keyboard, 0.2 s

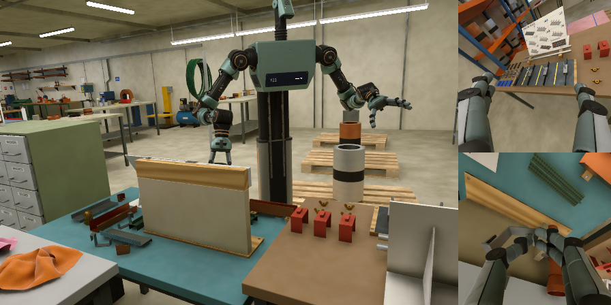R -64 377 1243, -12 95 -30, 99 13 3, 0, tips 0 -9 146, 12 8 146, -12 8 146. L 657 187 1276, 3 39 -92, -84 52 19, 126, tips 0 75 145, 12 -74 147, -12 -74 147. Base. Camera 614, -1 23 97, 100 6 0

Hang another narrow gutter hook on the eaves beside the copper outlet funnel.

R> d18 r29 s8 q13 j1
